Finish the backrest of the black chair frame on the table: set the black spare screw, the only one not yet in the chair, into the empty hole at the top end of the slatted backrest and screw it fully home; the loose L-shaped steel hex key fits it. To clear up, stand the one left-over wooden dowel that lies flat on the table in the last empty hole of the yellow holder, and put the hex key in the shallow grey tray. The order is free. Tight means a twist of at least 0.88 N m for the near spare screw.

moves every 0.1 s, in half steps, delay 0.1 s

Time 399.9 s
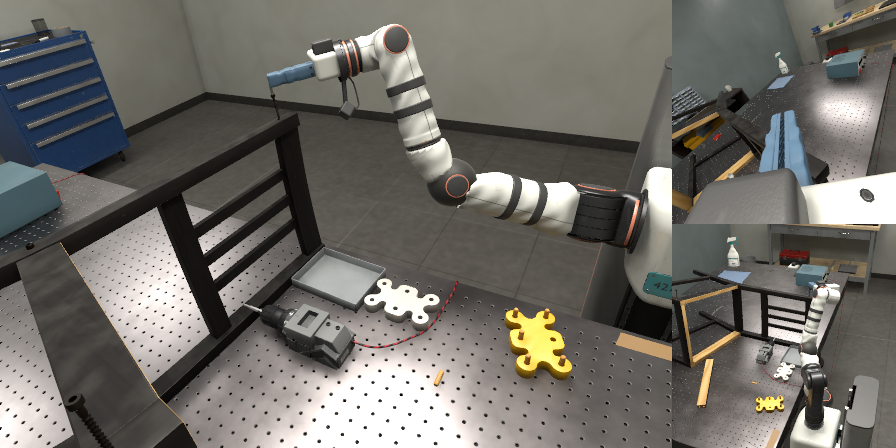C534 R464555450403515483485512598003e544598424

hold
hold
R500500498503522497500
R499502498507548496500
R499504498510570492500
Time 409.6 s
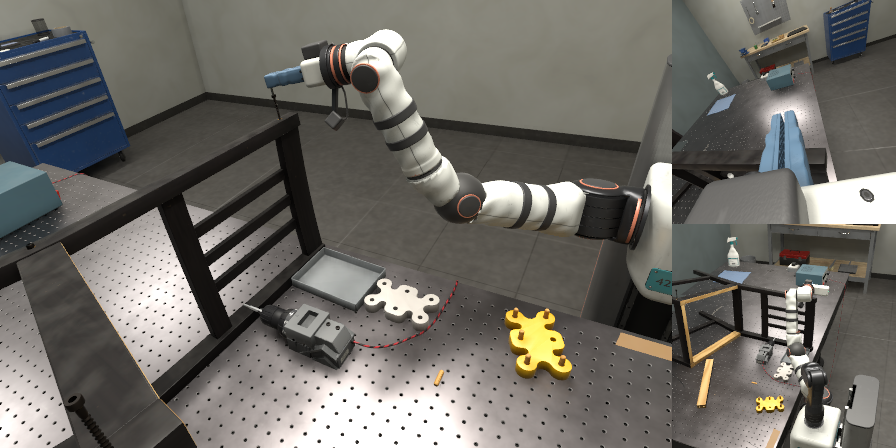C534 R464555451416521550551503586003e544598409

R500504500505550495500
R500502498505532497500
hold
R501502496502504500500
hold
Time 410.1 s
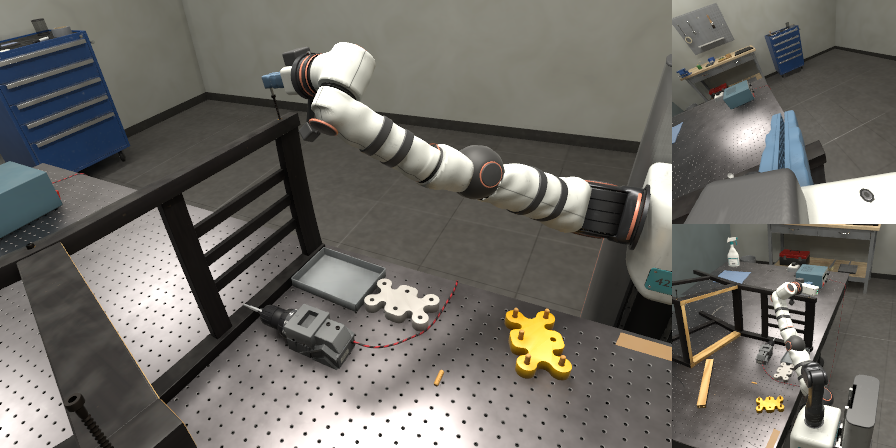C534 R464555451435521573574498567003e548588410

hold
R500504498500490502500
R500504498497474503500
R501504496499468504500
R499502496500470502500
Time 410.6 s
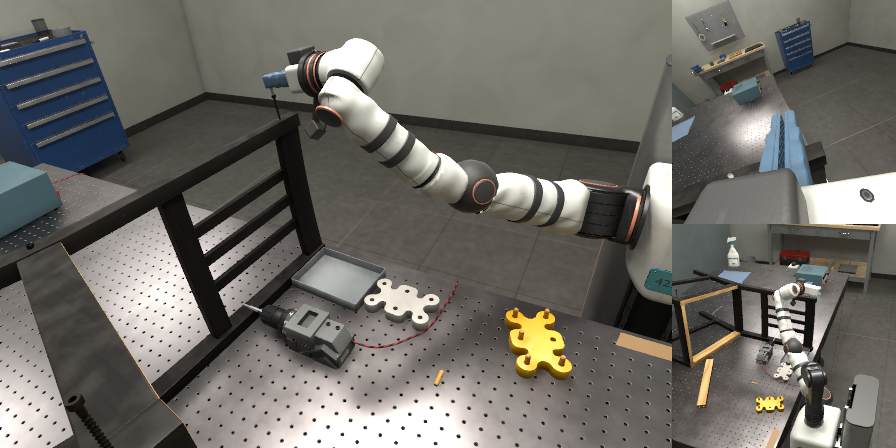C534 R464555451425520563564501577003e545596408

R499504496498474501500
R501504496497472503500
R501502496498478501500
hold
hold
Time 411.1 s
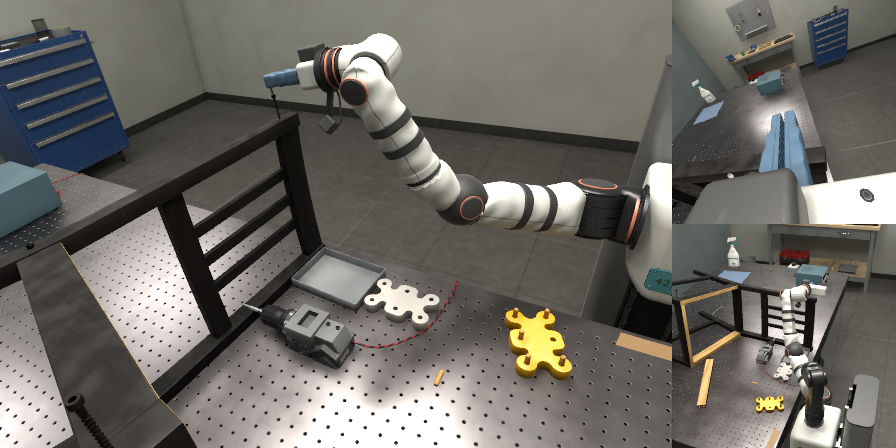C534 R464555451414519547549503587003e543600410

R499498498496478501500
R499494498495462503500
R500492498497470503500
hold
hold
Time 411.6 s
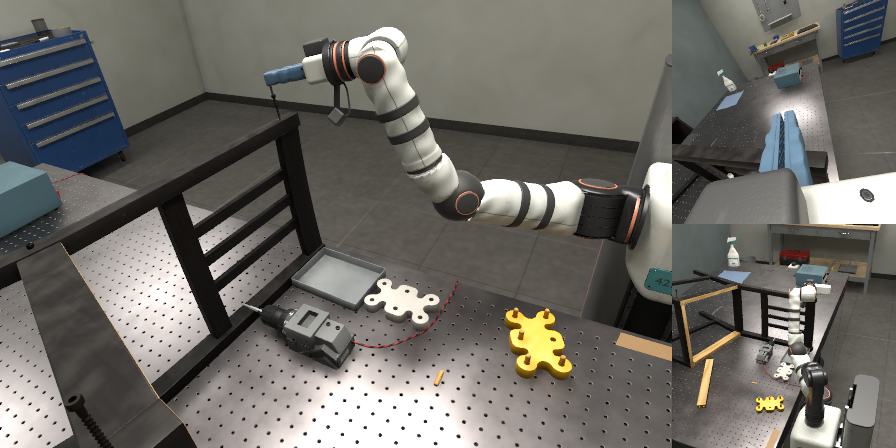C534 R463554450406519530531506595003e543600413

R503500497
hold
hold
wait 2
R502498500
R503498503
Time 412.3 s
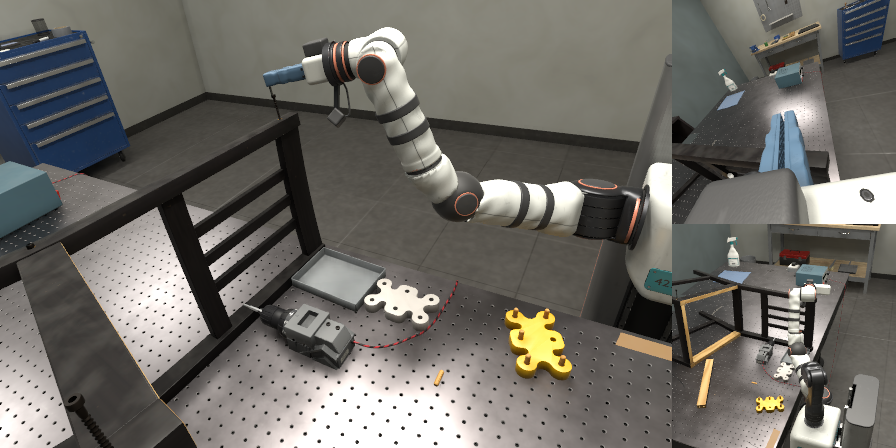C534 R463554450407519530532506595003e543601413

hold
hold
hold
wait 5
R502498500495470503500
R502496500492438506500
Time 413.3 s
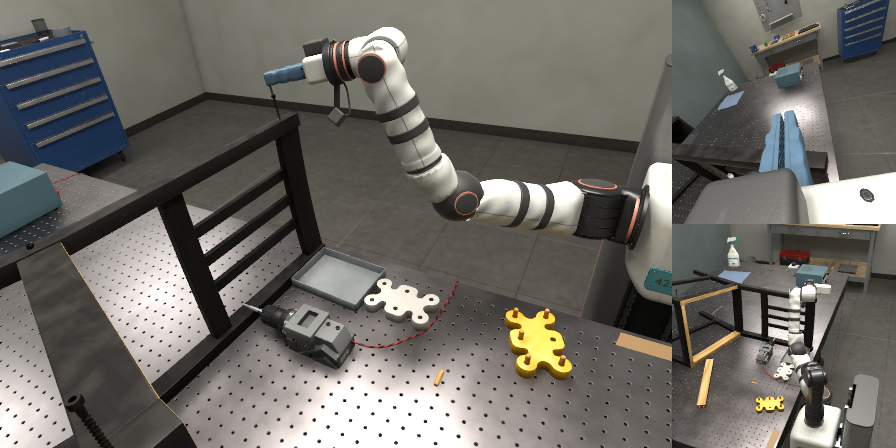C534 R463554450406519527529506596003e543600414

R503494503491420512500
R506496499490414516500
R511496498490428518500
R511496498487446520500
R508498500488456518500
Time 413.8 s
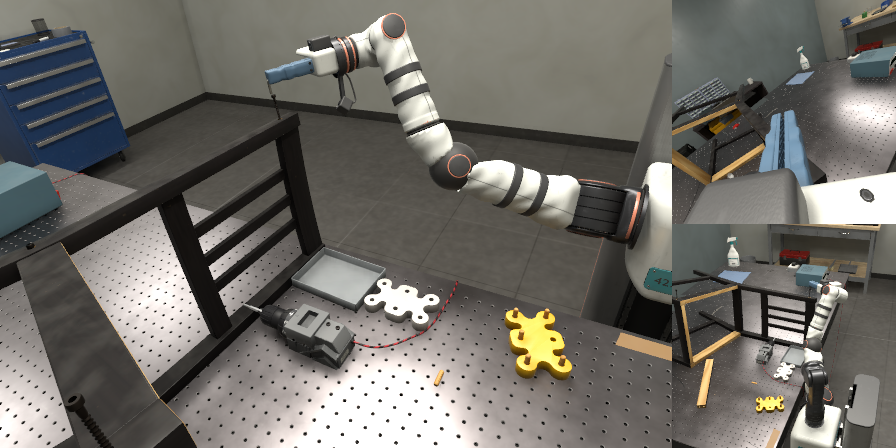C534 R464553451409506460461514591003e545595430

R506500499491466514500
hold
R505498497500498502500
hold
hold
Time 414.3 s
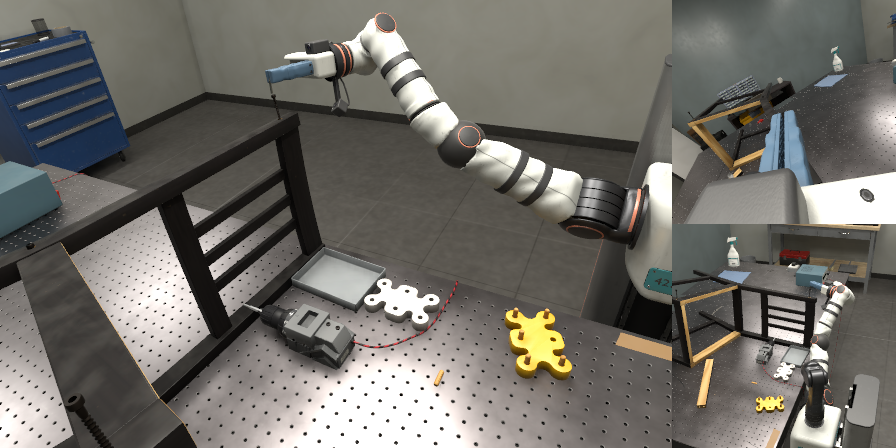C534 R464553451418496443443515581003e550588438

hold
hold
R503500495
hold
hold
hold
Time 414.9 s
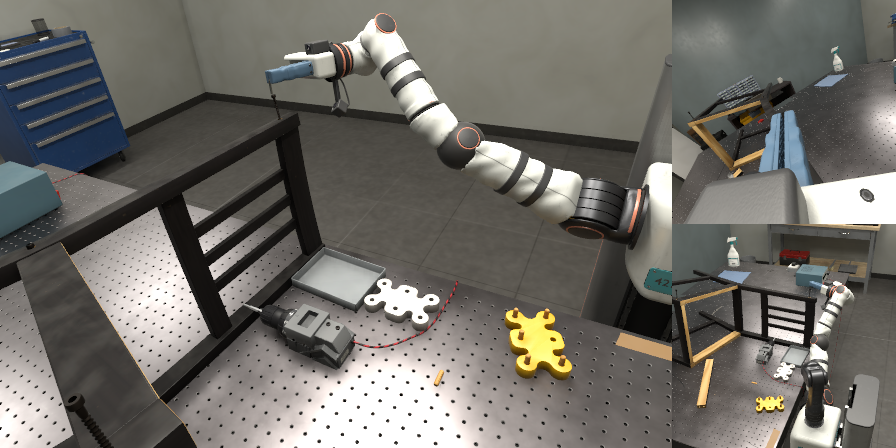C534 R464553451418496443443515581003e549589438

R502504499
R503506497
R503506497
hold
R504506499
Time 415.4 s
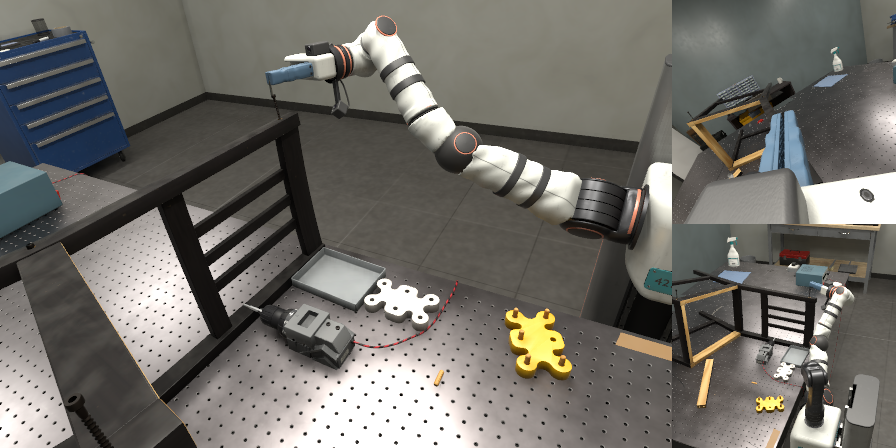C534 R464554451418496443443515581003e548591438

R506506499500502498500
R502508499504504493500
R503506497507502489500
R503506497506502491500
hold
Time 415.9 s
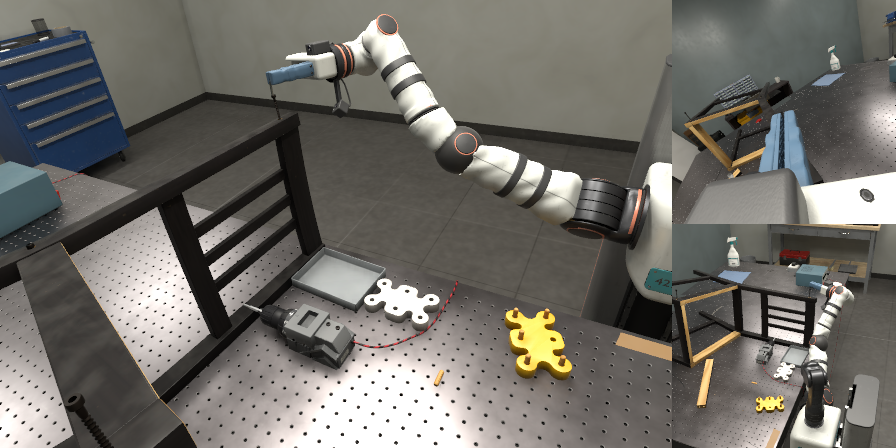C534 R465554451417499444445515582003e549589437

hold
hold
hold
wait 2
R503504497506504493500
R501506496509512488500
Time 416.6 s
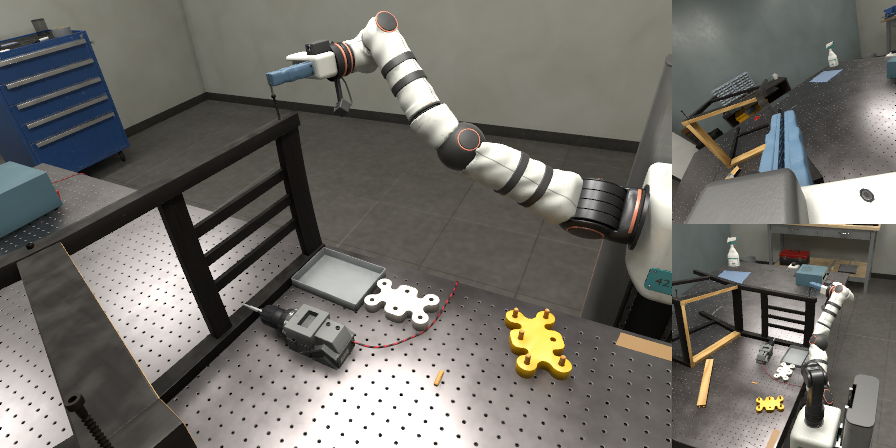C534 R465555451416502445446515583003e549589437

R499506498509526488500
R499506498507538489500
R499506498509548490500
R499506498509566488500
R498506500510582490500
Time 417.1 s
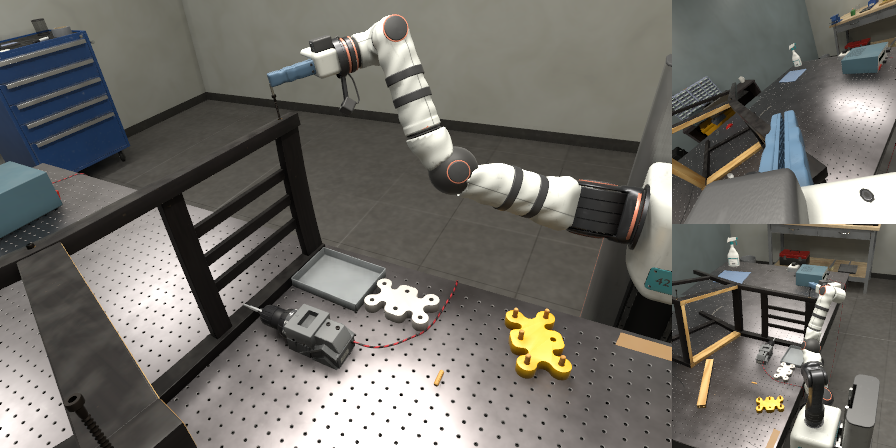C534 R464555450404514476477513597003e544597429

R498506501510590490500
R498508501510592490500
R500508502510586490500
R500508502508574492500
R500508502508560494500
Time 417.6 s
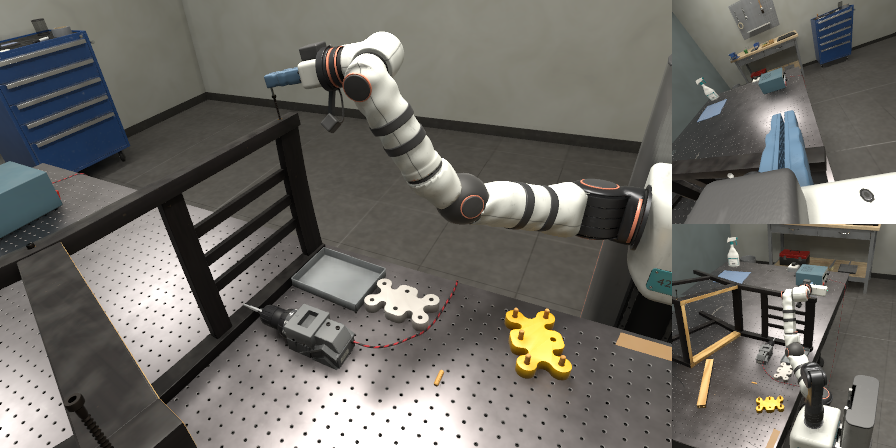C534 R464555451416520551552503585003e543600411

R500506502506550493500
R500506500503530495500
R500506498502512499500
hold
R502504500
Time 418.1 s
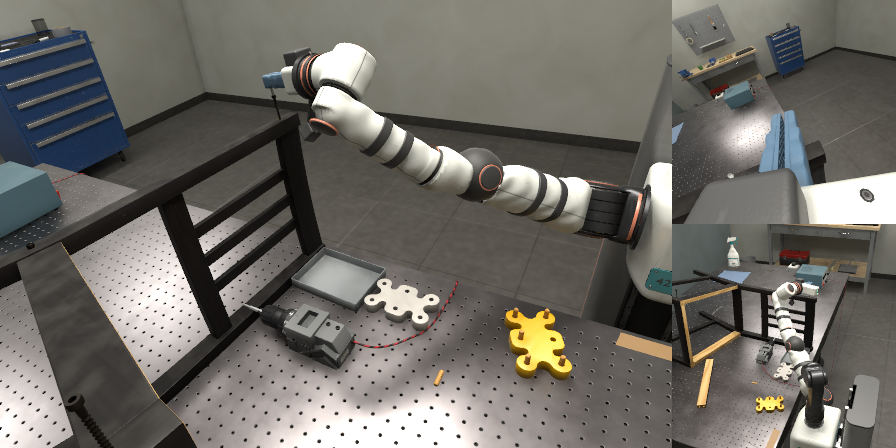C534 R464555451434520573574498567003e548589410

hold
R502506500502502500500
R502506500500488502500
R500506500496470501500
R500506498498466501500
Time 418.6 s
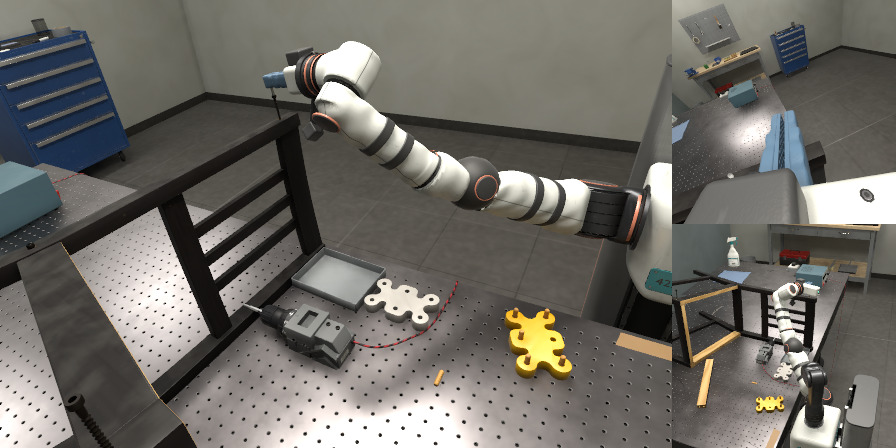C534 R464555451430520568570500572003e547592408

R500506498498472501500
R500506500498474501500
R500506498496472501500
R500504498498480501500
hold
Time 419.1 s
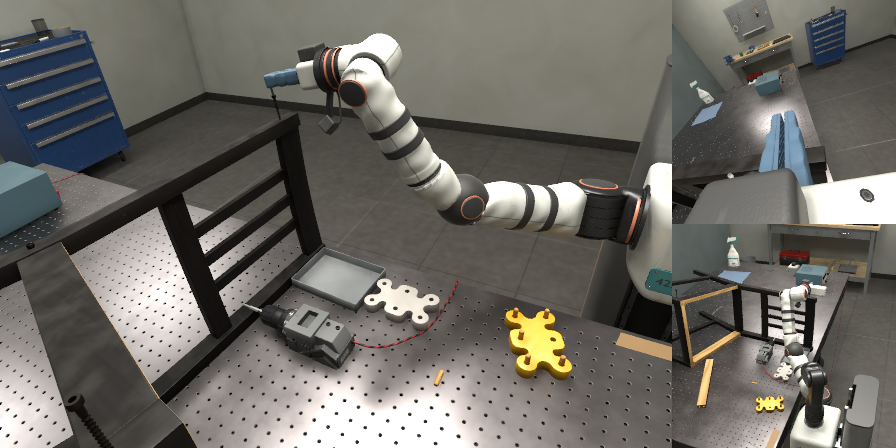C534 R464555451414519547548503588003e543601410

hold
hold
R502504499499500498510
hold
hold
hold
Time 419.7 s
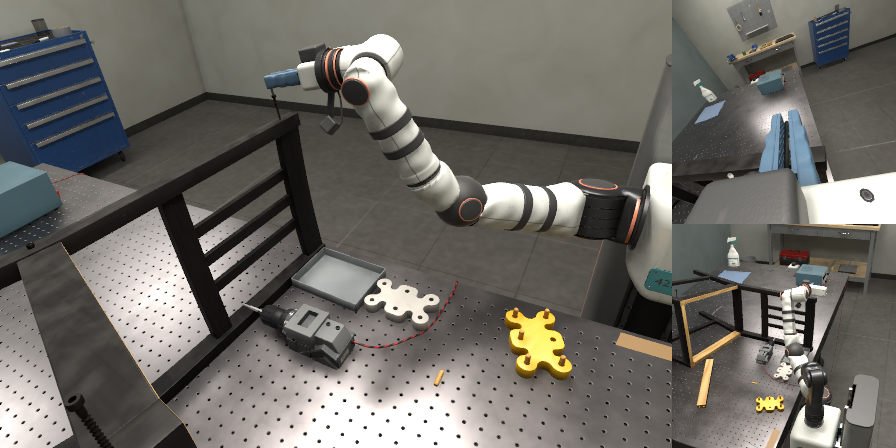C534 R464555450414519547548503587016e543601410

hold
hold
hold
hold
hold
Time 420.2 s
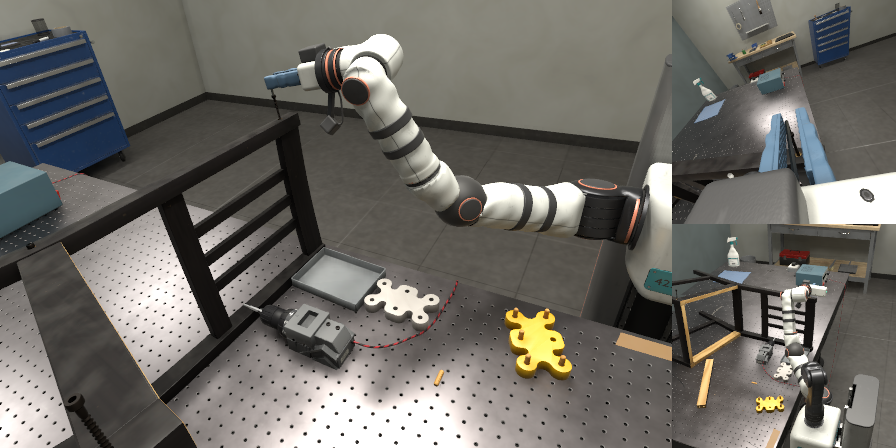C534 R464555450414520547548503588016e543601410

hold
R502498499
hold
hold
R502498500
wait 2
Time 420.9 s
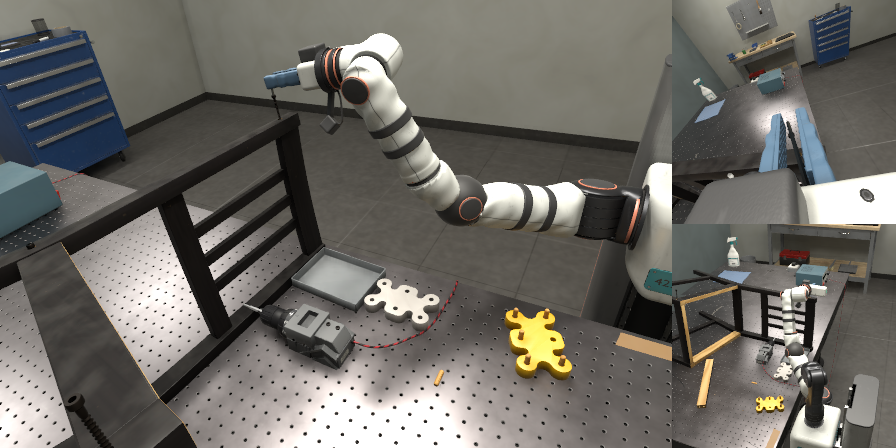C534 R464555450414520547548503588016e543601410

R502502499504500507500
R502504499507500514500
R500504500509500516500
R500502498509500514500
R503500497506500510500
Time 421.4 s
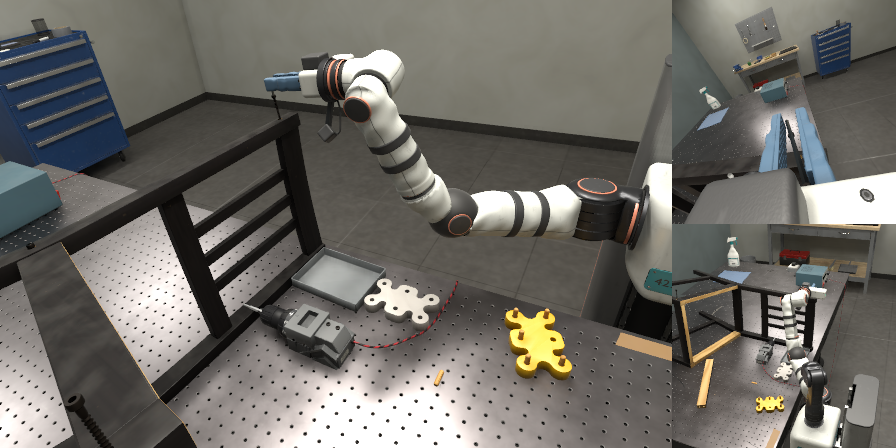C534 R464556450412507548548503588016e541611415

hold
hold
hold
R504500501500500500494
R503500503500500500484
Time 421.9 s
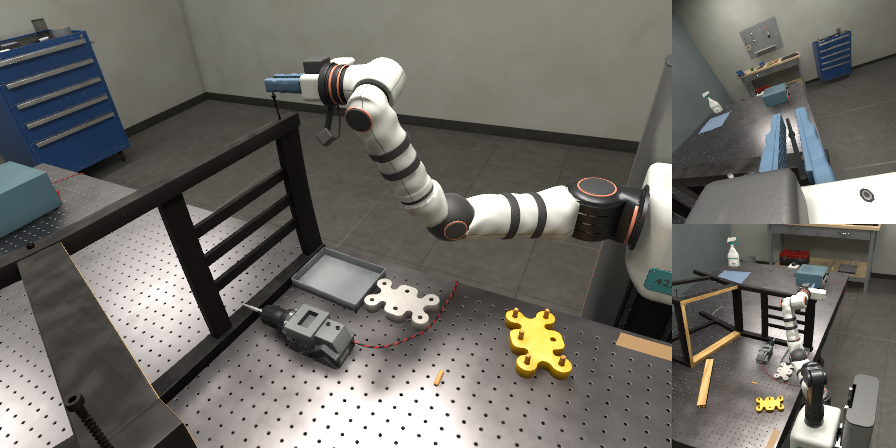C534 R464556450412505548548503588016e540613416

hold
hold
hold
hold
hold
R502500500496500491500
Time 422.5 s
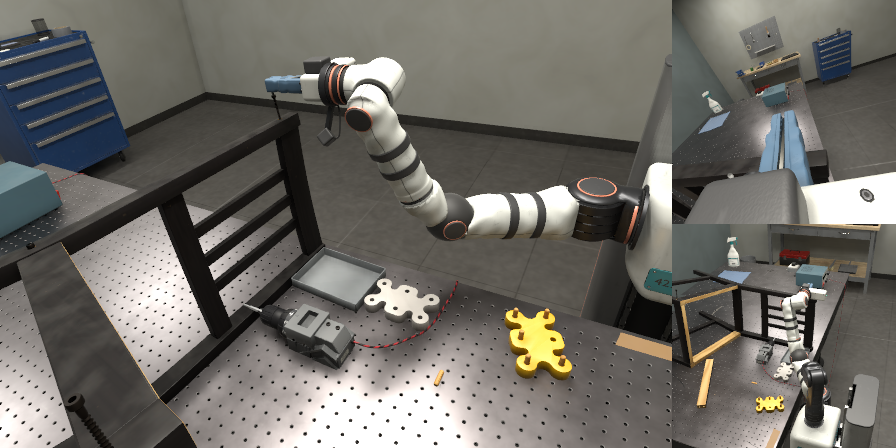C534 R464556451412506548548503588003e540613416

R500502500491500484500
R500502500493500486500
R502500499496498493500
hold
R504500499499500498500
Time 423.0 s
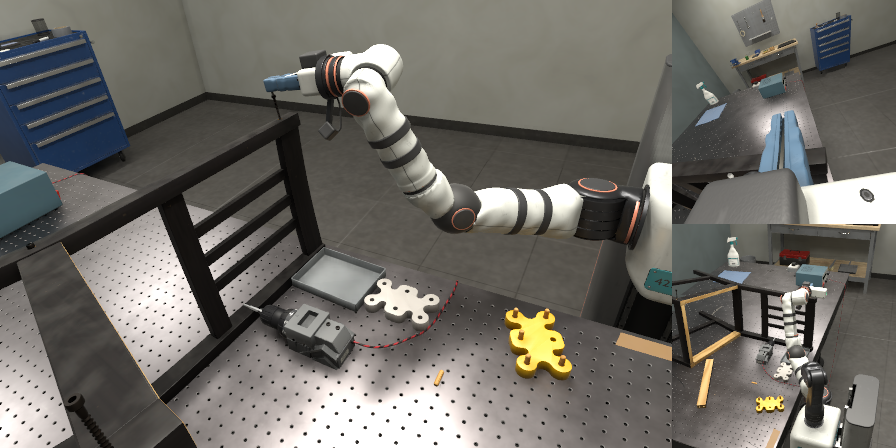C534 R463556451413515546547503588003e542606412

hold
hold
R505500497503508505500
R507500497508518510500
R504500499510526509500
R504502499507530504500
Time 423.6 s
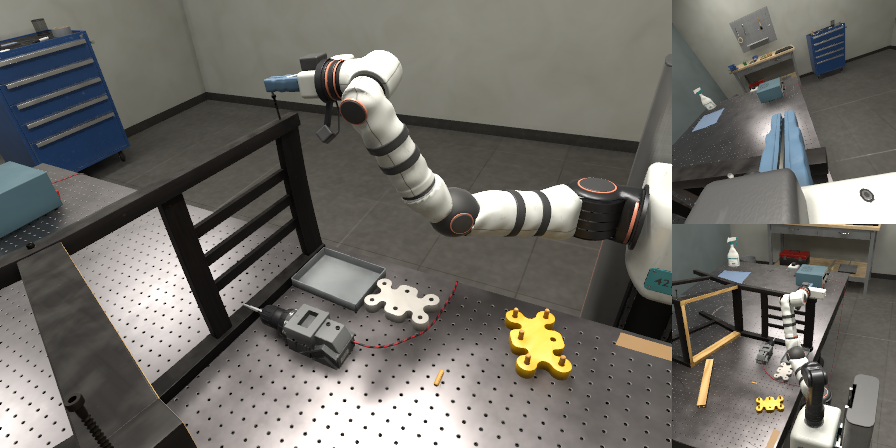C534 R464556451415510552553502585003e541609412

R504502501506534499500
R504502499505534497500
hold
R502500499500502498500
R502500499500498500500
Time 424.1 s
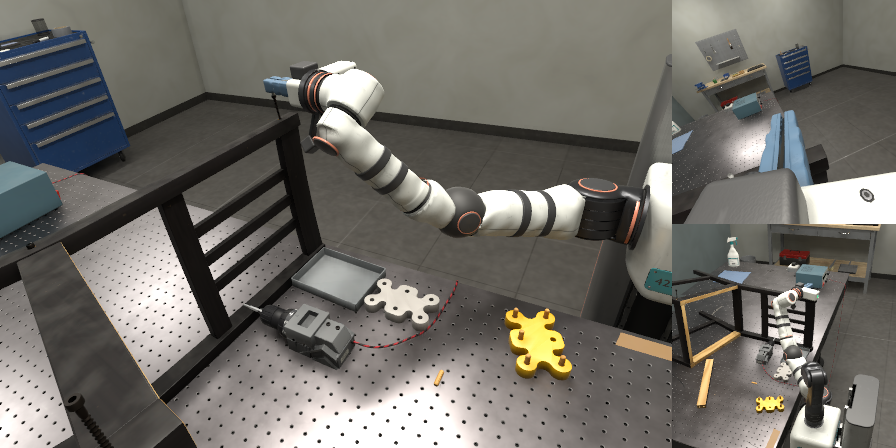C534 R464556451430506572572499570003e542605408

hold
hold
R504500499500500500510
hold
hold
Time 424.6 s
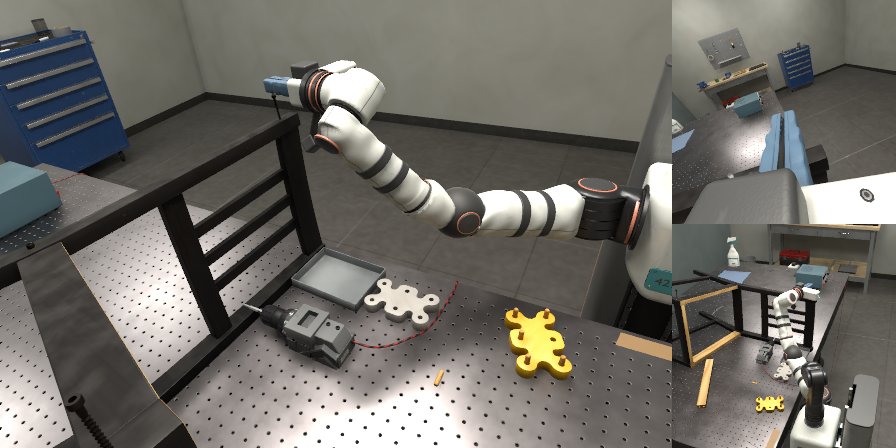C534 R464556451429506570570499571004e542606409

hold
hold
hold
hold
hold
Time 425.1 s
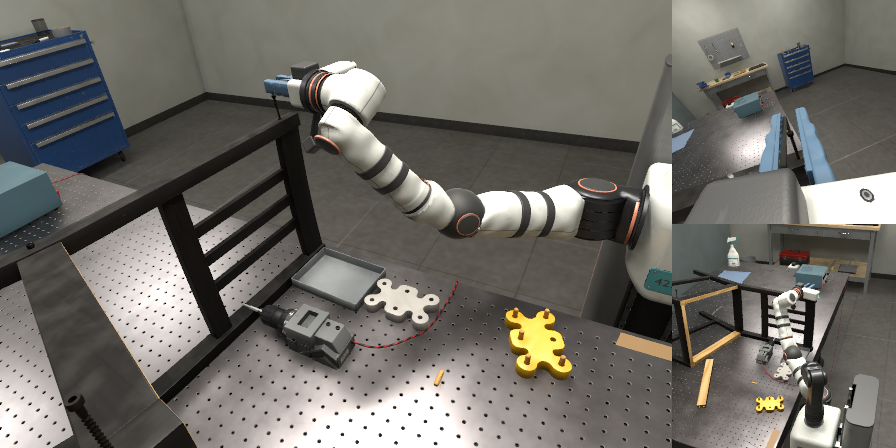C534 R464557450429506571571499571016e542606408

hold
hold
R501500502495500495500
R499500504488500489500
R499498504485500486500
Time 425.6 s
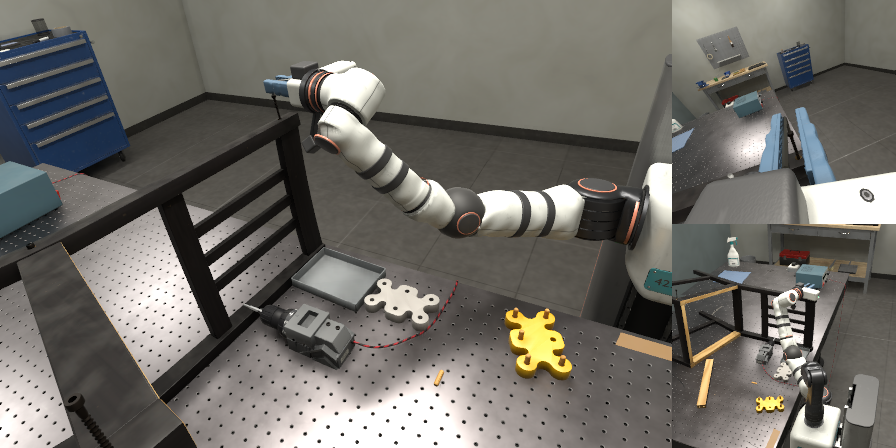C534 R464557451430510570571499571016e543601408

R501498502489500487500
R504498499494500492500
hold
R502498500
R502498500
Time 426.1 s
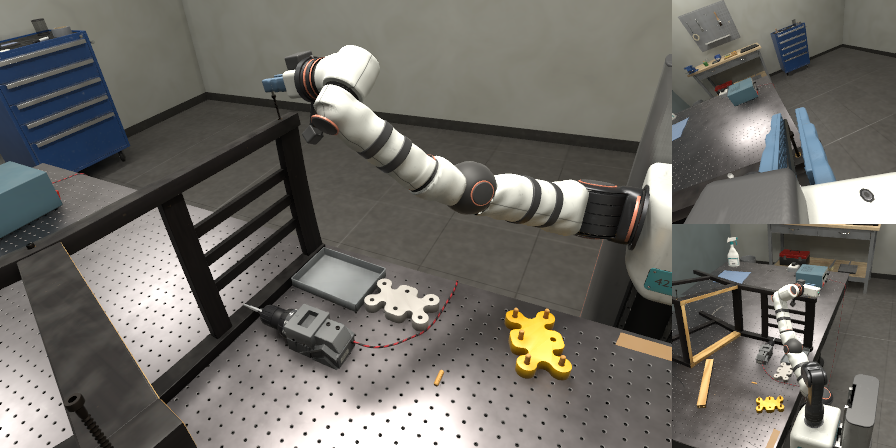C534 R463557451431521569571499571016e546593408

hold
hold
hold
hold
hold
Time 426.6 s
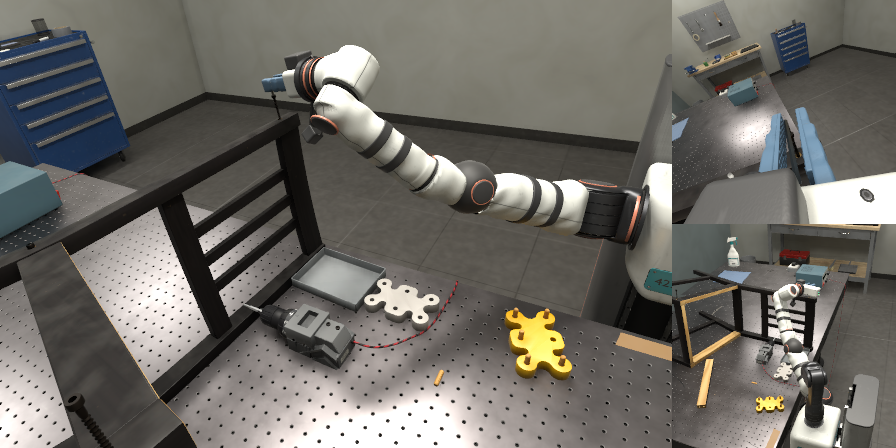C534 R463557451431521569571499571016e546593408

hold
R504498499500500500494
hold
hold
R502500499
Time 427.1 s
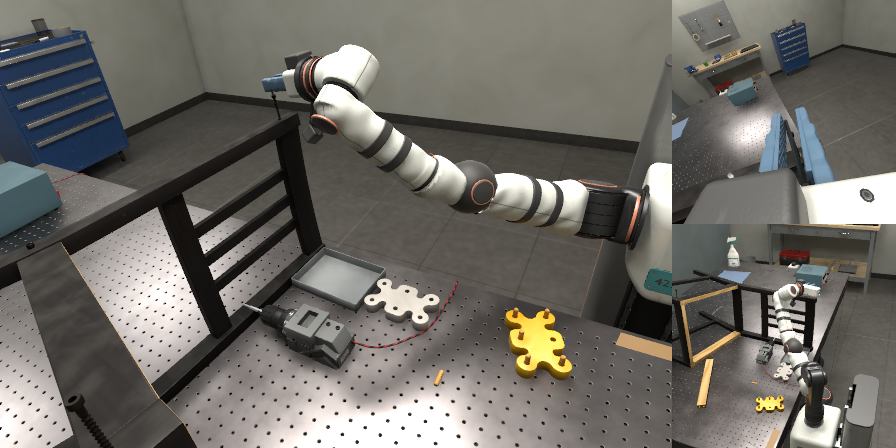C534 R463556451431521569571498571010e546593408

R502500499500500500495
R504500499500500500495
hold
hold
hold
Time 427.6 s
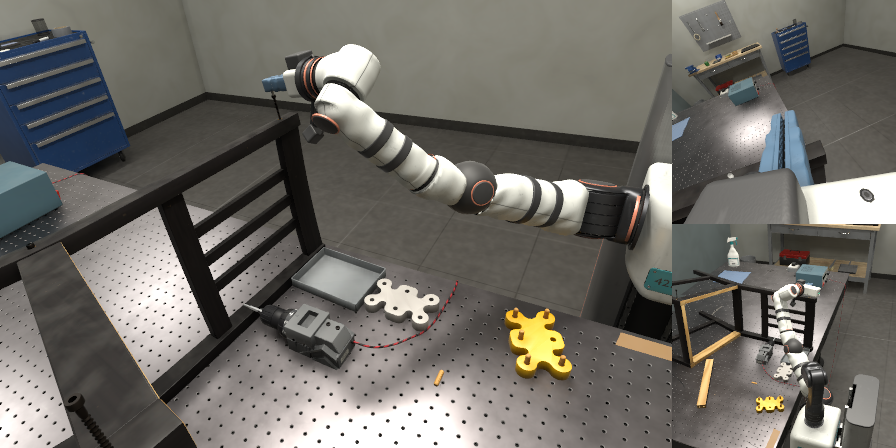C534 R463556451431521569570499571003e546594408

hold
R502500499
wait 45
R504502499498486501500
R504502499495474503500
R504500499498474501500
R505500497498478501500
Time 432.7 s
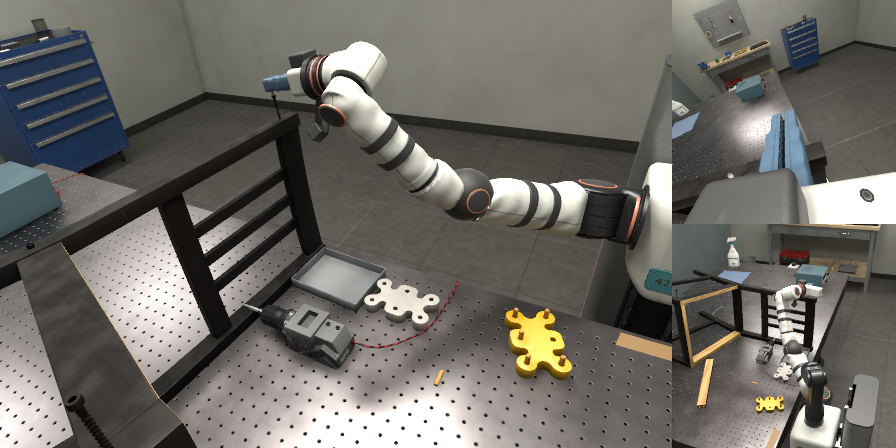C534 R463557451422521560561501579003e544599409

R505500497498480501500
R505500497498480501500
R504500499498486500500
R504500499
hold
